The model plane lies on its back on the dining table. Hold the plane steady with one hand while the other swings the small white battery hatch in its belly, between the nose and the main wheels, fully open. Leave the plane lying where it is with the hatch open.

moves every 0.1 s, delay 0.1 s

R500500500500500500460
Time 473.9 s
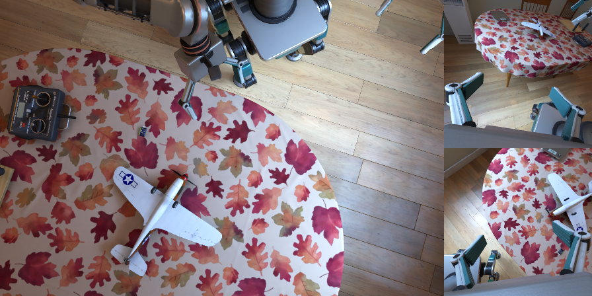C584 R490738305523586455423488437144e402703371 L613745350445558440426499567144e702755434

R499502497500498496460e496504512
R496505492499495490460e492509530
R493508485498493482460e489516545
R490512479497492475460e490518554
R487516473497492469460e492521551
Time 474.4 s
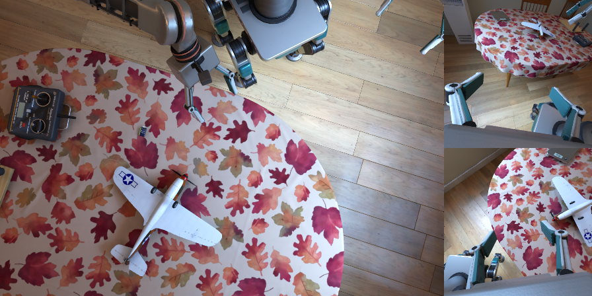C584 R489740302536582456426496433104e401705378 L613745350445558440426499567144e702755434

R483520467498495466460e493529537
R478525461500500464467
R475532456502508466500
R473539453504516470500
R473544454505525478500
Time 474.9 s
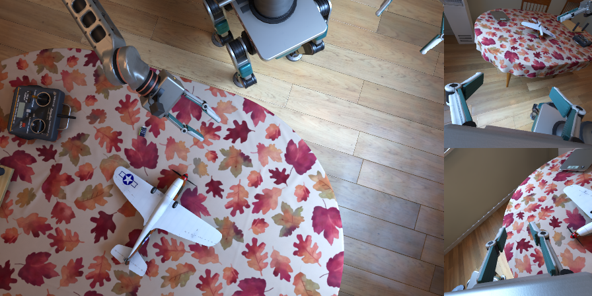C584 R481749287571555455434530432056e398718391 L613745350445558440426499567144e702755434

R474545458505531486500
R480536470504528493500
R488523483502520497500
R494512491501513500500
R495509495501510501500
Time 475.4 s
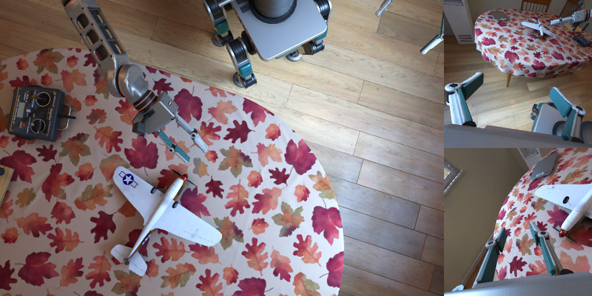C584 R473764273561545435421546459056e397719391 L613745350445558440426499567144e702755434

R496508495501508501500
R496508495500508501500
R496507495500508501500
R497507496500508501500
R497506496500508501500
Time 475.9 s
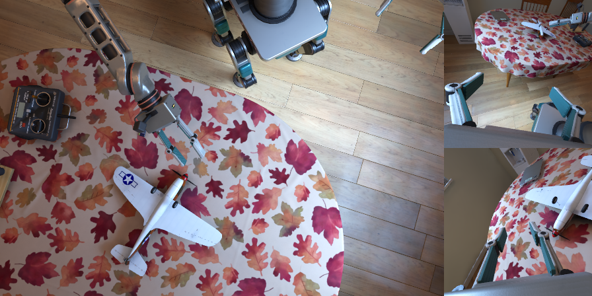C584 R471767271551547428416545469056e400705387 L613745350445558440426499567144e702755434

R498507495500508501500e531439465
R497509494500509501500e536443459
R497512493499512502500e537452456
R495513492499514503500
R494514492499516504500
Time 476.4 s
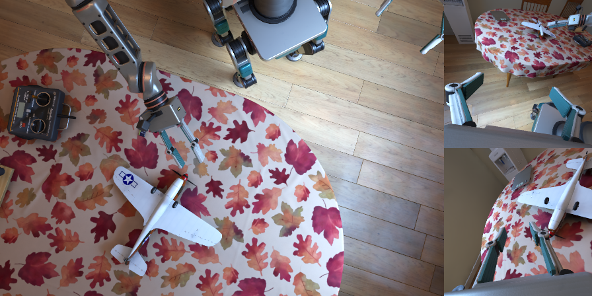C584 R470770268541547422412543481056e412680373 L613745350445558440426499567144e702755434

R492514491499517505500
R492516490498520506500
R491519489497524508500
R490521489496528509500
R489522490495531511500
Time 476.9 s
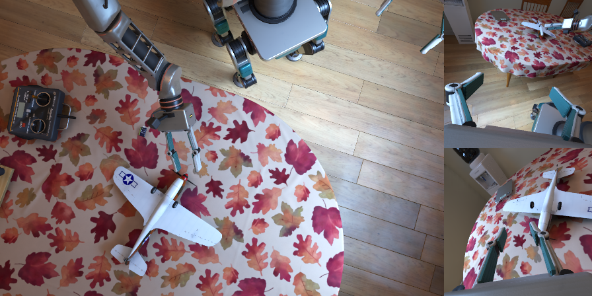C584 R467776264514547413407536504056e423674354 L613745350445558440426499567144e702755433

R489521492495530511500e493564449
R490518495496525510500
R491514496496520508500
R494510496496516507500
R494508497496515507500e485573487
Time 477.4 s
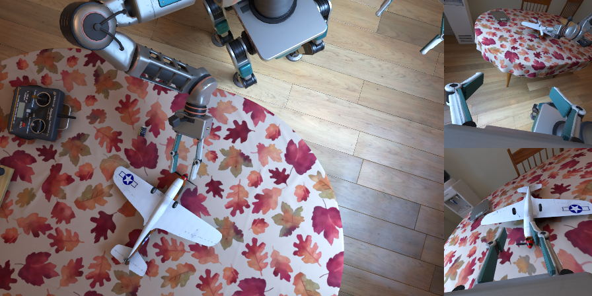C584 R464784261476541412410525536056e421696335 L613745350445558440426499567144e702755434

R493507497496514506500e497555485 Le500501501
R492505497496513506500e511530479 Le500500500
R495504497496511505500e524508473
R499504497497507504500e524499476
Re516499484
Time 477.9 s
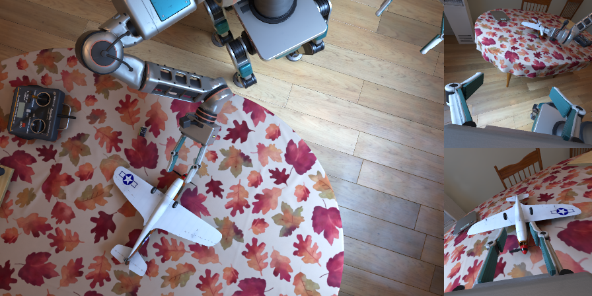C584 R461787260456534417417519552056e421716328 L613745350445558440426499567144e702755434

hold
hold
R501501500
hold
R499503498
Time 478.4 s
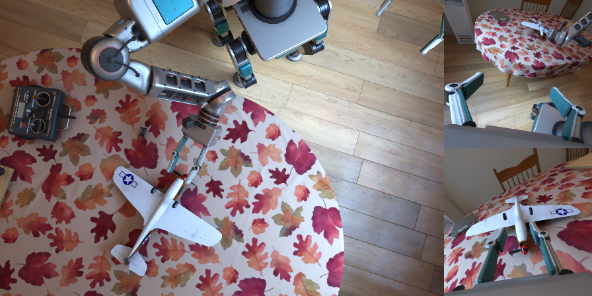C584 R461787259454533417417519553056e425715324 L613745350445558440426499567144e702755434

R496511491
R491520482
R487526473
R485526470500499500500
R485521471
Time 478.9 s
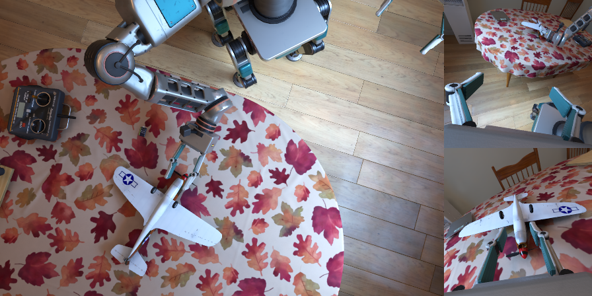C584 R458794253454532417418519553056e428715322 L613745350445558440426499567144e702755434

R487516476
R490510481
R493506487
R496503492
R498502495
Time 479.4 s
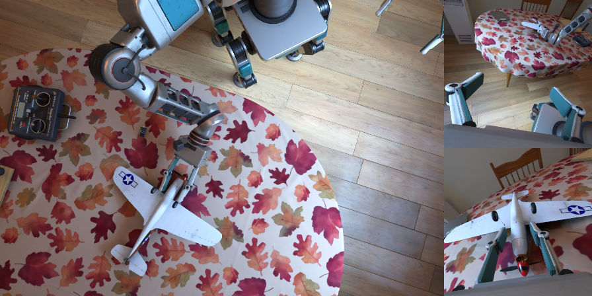C584 R454799245455532417417519553056e431715319 L613745350445558440426499567144e702755434

hold
hold
hold
R500500500500500500490
R500500500500500500460
R500500500500500500460
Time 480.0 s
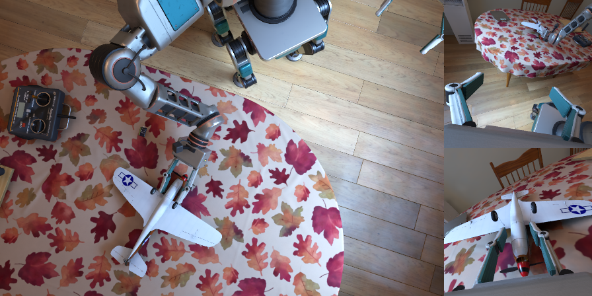C584 R453800244455532417417519552055e431715319 L613745350445558440426499567144e702755434

R500500500500500500462
hold
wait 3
R500494500
R501487500
R506477503500497501500
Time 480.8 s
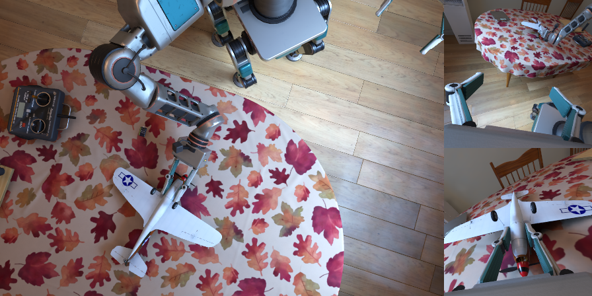C584 R453798244455532417417519552035e430715320 L613745350445558440426499567144e702755434

R514472506499493502500
R525472510498487504500
R534476513498482506500
R540481515498478507500
R543485516498477507500 L499500499500499500460
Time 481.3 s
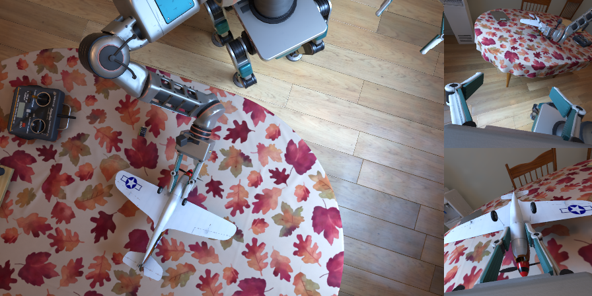C584 R462789247467530410409515539035e425712324 L613745350445558440426499567144e702755434

R544489517498477507500 L493502492503496502460
R545491517498477507500 L486504483506491504460
R545494517498476507500 L479506473509486507460
R545495517498476506500e514479494 L474507467511483508460
R546496518499476507500 L472508465512482509460
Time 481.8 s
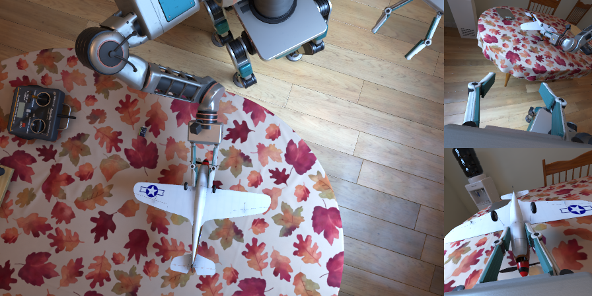C584 R480784254495525403400506507035e426707325 L608746344448560439420490559104e700755426

R546497518499476507500 L471509463513481509460
R546498518499477507500 L471510463513481509460
R546499519498477506500e524482488 L471510464512480509460
R546501519498476507500e525483488 L471510464512480509460
R546502519498476507500e528482487 L472511464512480509460
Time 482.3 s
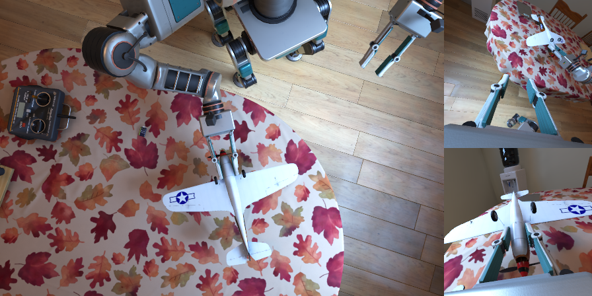C584 R499783261525524406404496473035e433699322 L596750329457565438410470532030e689753403

R546503519499476507500e530482488 L472512463512481509477
R545503519499476507500e531483488 L472513464512481509500e465492462
R546504519499476507500e532484489 L472514464512481509500e469485465
R545505519499476507500e525490491 L472515465513480509500e472477468
R545506519499477506500e515496494 L472515465512480509500e472473471
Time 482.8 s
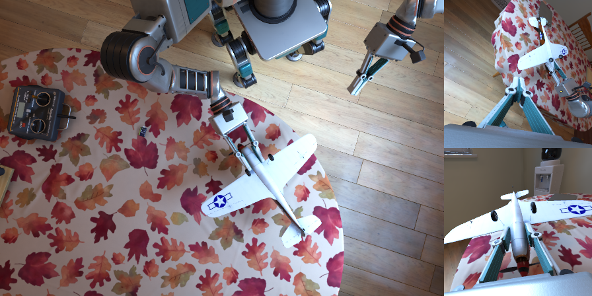C584 R519784269552526419419486443035e446692316 L584755314465572440410456500000e675750387

R544507519498477506500e505502496 L473516465512480509500e472473474
R544509519498476507500e501506496 L474518465512481509500e469478476
R544512520498477507500e506507494 L474520466512481510500e467483477
R545515519499481505500e508515489 L475521466513481510500e465488478
R544519519500487504500e516522484 L475523467512481510500e462494479
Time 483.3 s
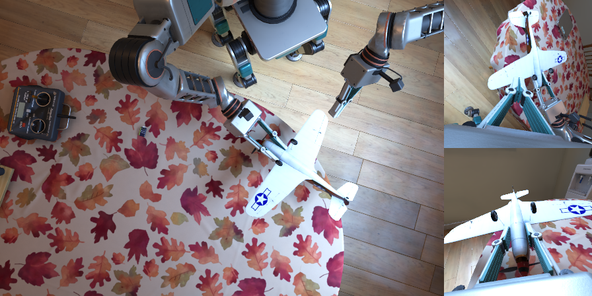C584 R537788276573530439443477421035e450693314 L573763300472579445421448466000e662740375

R537523515500493502500e518527481 L477525467512481509500e462495481
R526525512e520528482 L477527469512481509500e462499484
R515522507 L480528472512482509500
R506517503 L483529475511483509500
R502511501 L487527480509485508500e472508493
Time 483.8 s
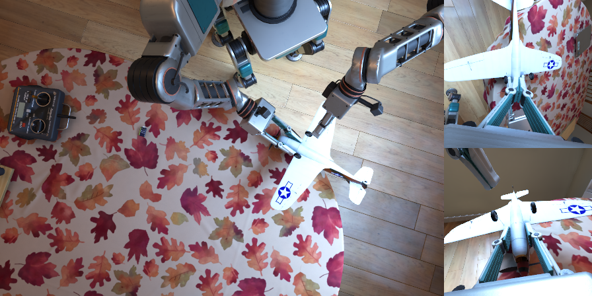C584 R550797281577532445451476416035e457703307 L563773287476585453441449438000e646738368

R500507500 L491523485507488506500e481502495
L495514491e490498497
hold
L499502499500499501500
L500500500
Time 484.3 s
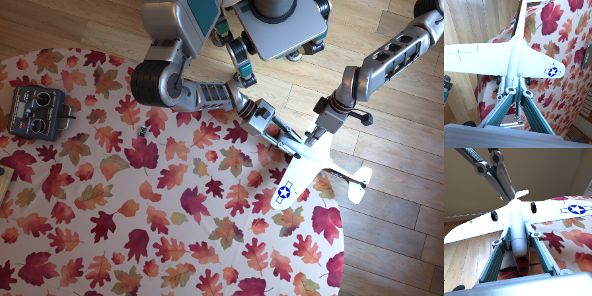C584 R550800281577532446451476416035e458706305 L560781282476587457453451427000e638739365

hold
hold
L498511497
L496522494
L495530493
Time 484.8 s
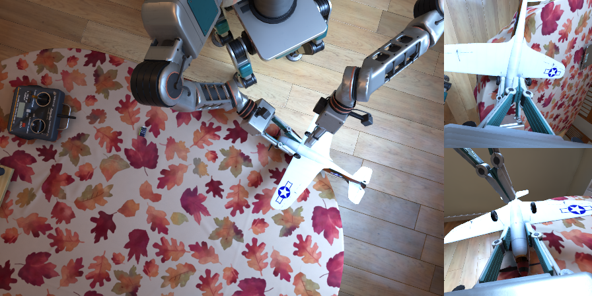C584 R550800282577532445451476416035e458706305 L560782282476587457453450427000e638740365

L496529494
L497521496
L496514499
R501500499 L494508501
R502501499 L492504504501501501500
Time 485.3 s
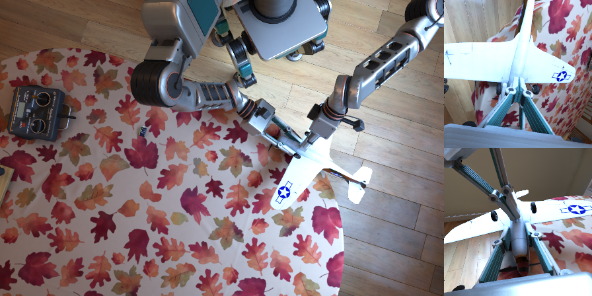C584 R550800281577532445451476416035e458706305 L558792280476587456453450427000e634746366

R505501498 L488503506502502503500
R507502497 L486502507503503504500
R508503496 L483500509503504505500
R509503495 L481498511
L480495512
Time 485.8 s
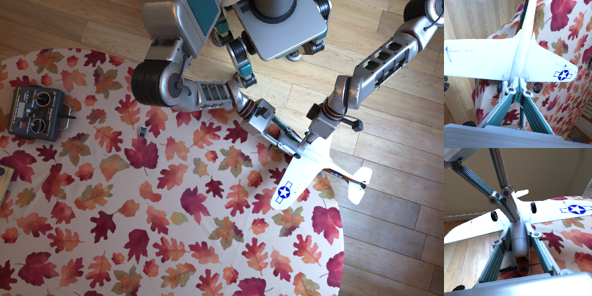C584 R550800281577532445451475417035e458706305 L557792280474587458454450426000e634746366

L480492512
L481494511
L483501508502503503500
hold
hold
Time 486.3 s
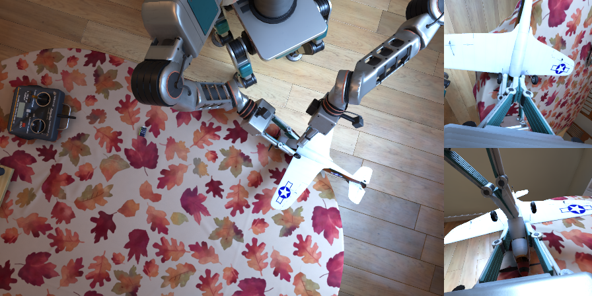C584 R550800281577532445451476416035e458707305 L555788283472586458454450427000e635745366

hold
R505501497 L492503503501501500500
R502500499 L495498502501500499500
R501500500 L494495503
L495493504500500499514
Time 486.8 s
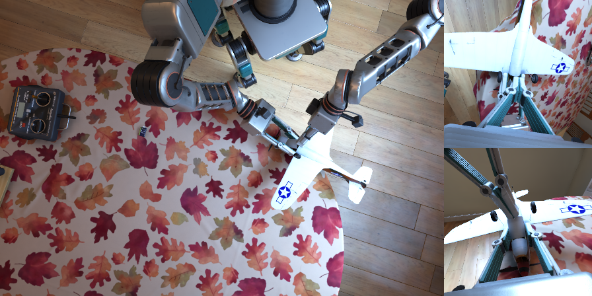C584 R550800281577532445451476416035e458707305 L555787283472587459454450427000e635744365

R501499500 L498492502
R500499501 L504492499
L511497494
L515504491
L513510490
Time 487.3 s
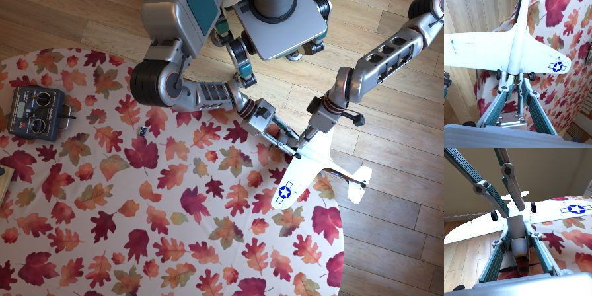C584 R550799282577532446451476416035e457706306 L556784283473587458453450427020e635742365

L509513492
L504512495
L500511497
L495508501
L489504505
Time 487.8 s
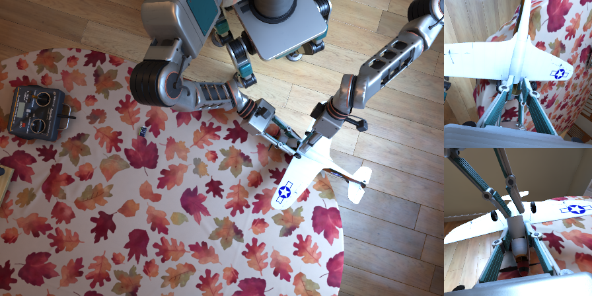C584 R550799282577532445451476416035e457706306 L558789280473587459453450427020e636744366

L485500509
L482498511
L482497511
L483496510
L486496509
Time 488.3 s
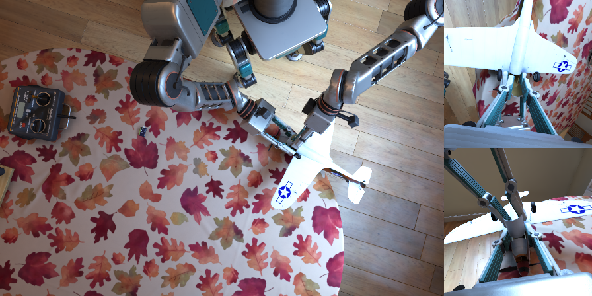C584 R550800282577532445451476416035e457706306 L552789284473587458453450427020e634744365

L489497508e497495499
L493499505e499493499
L495499504e500492499
L499497502e503493500
R502500499500500500500 L504493500
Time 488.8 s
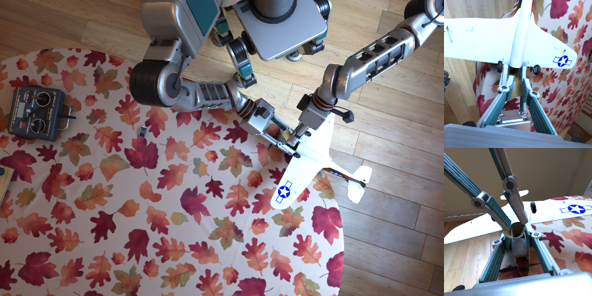C584 R549800282578532446451476416035e457706306 L549787286474587458453450427020e633742365

L510485499
L514479498
L511481499
hold
hold
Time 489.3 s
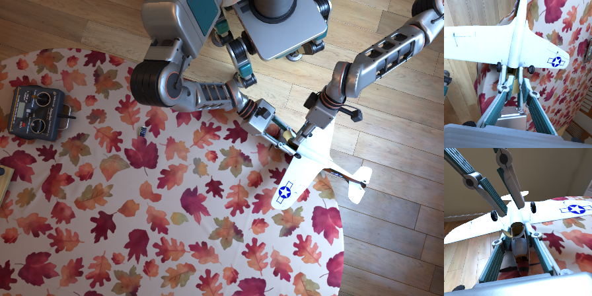C584 R550800282578532446451476416035e457706306 L553781286473587458453450427020e636738365

hold
hold
hold
R500494500 L505489506
R499487499 L511476514500500500540
R494476495500503499500e492480509 L520464523500500500540
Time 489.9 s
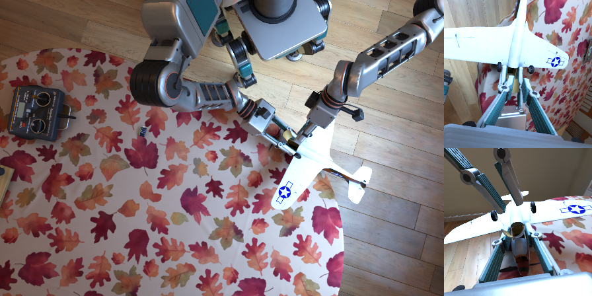C584 R550799281578532446451476416035e457706306 L554779287473587459453450427020e636737365

R488469491500507498500 L526459530500500500540
R477468483501513496500 L532461534501500500540
R468469477501519494500 L536463536501500500540
R459473473501522493500 L539467538501500500538
R455477472501524493500e463504519 L541472539
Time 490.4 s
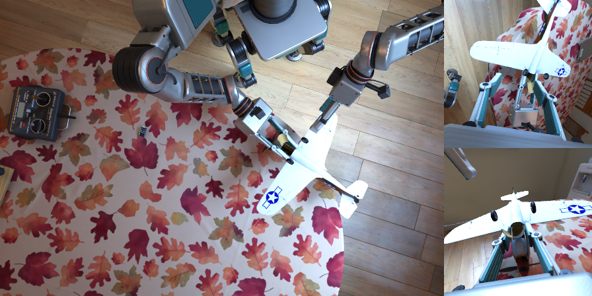C584 R542787276570530435438480424035e450698311 L566763299473587458454450427089e651729368

R452482472501524493500e467506518 L542477537
R451484473501524493500 L540481535501501500500
R449488475501525493500 L535486531
R448490474501525493500 L529491524
R447492476501525493500e471516517 L519494515
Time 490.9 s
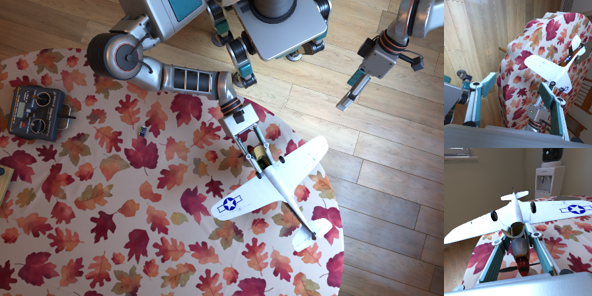C584 R522780265547525415414488449035e435701320 L582754313472586458453450427100e669725379

R445492477501524492500e473514518
R445494479501524492500 L502499503
R445496479501524493500
R444498481501525493500 L500501500
R444500482501525493500e482522513
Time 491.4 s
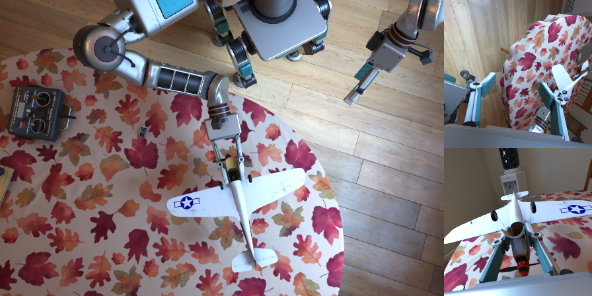C584 R499777256518523404402499481035e424707327 L585753316472587459453450427100e673724382

R443503483501525493500
R444505484501524493500
R444509485502524493500
R445513486502524493500
R446518487502524493500
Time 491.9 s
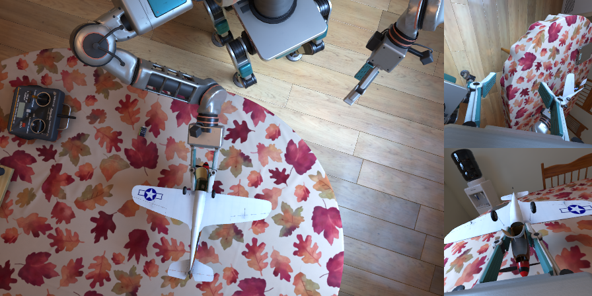C584 R476779249487525404402510516035e417717333 L585753316472587459453450427100e673724382

R448523488501524493500
R454528490501523493500
R462532492501521494500
R474533495501517496500
R484533497501511497500
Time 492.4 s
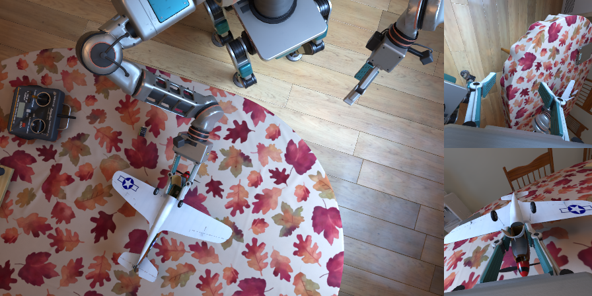C584 R455791245458530414414519548035e422719326 L585753316473587459453450427100e673724382

R493526499501506498500
R497519500
R499512500
R500508500
hold
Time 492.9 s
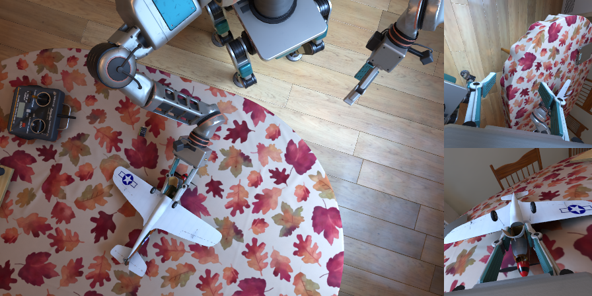C584 R453799245454531417417520553035e428719321 L585753316473587459453450427100e673724382

hold
hold
R500500500500500500521
hold
hold
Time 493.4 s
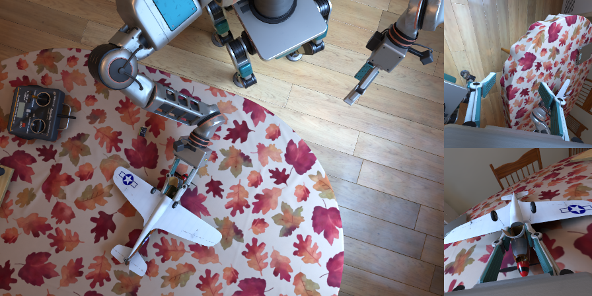C584 R453800244454531417417519553040e428719320 L585753316472587459453450427100e673724382

hold
R501499502
R506495510
R511490521
R516482531
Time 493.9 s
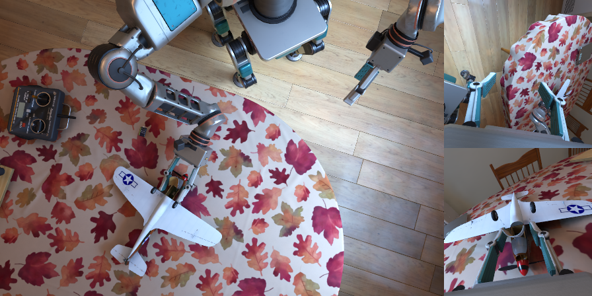C584 R454799246454531417417519553056e428719320 L585753316472587459453450427100e673724382

R519475536500500500540
R520469537499500500540
R519465535499500500540
R517463531499500500533
R515463528
